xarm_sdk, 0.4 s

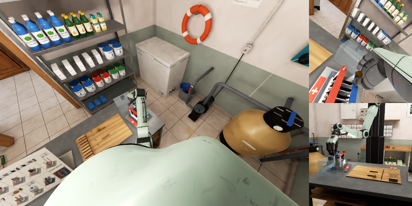R 623 -277 162, 0 -1 -100, 100 -4 0, 27, tips 20 33 148, 30 79 150, 8 79 150, -13 49 79. Base. Camera 84 -49 940, 43 -39 -82, -67 -74 0
arm.set_servo_cartesian([623.0, -277.2, 162.0, 179.9, 0.6, 87.4])
arm.set_gripper_position(200)
arm.move_thumb(19.6, 33.0, 148.2)
arm.move_index(30.4, 79.0, 149.5)
arm.move_middle(8.2, 79.3, 149.8)
arm.move_ring(-13.3, 48.6, 79.3)
base.move(0.0, 0.0, 0.0)

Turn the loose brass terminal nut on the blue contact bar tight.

arm.set_servo_cartesian([622.9, -277.3, 161.8, 179.9, 0.0, 121.4])
arm.set_gripper_position(153)
arm.move_thumb(19.6, 37.0, 148.2)
arm.move_index(30.4, 76.0, 149.5)
arm.move_middle(8.2, 74.3, 149.8)
arm.move_ring(-13.3, 48.0, 78.9)
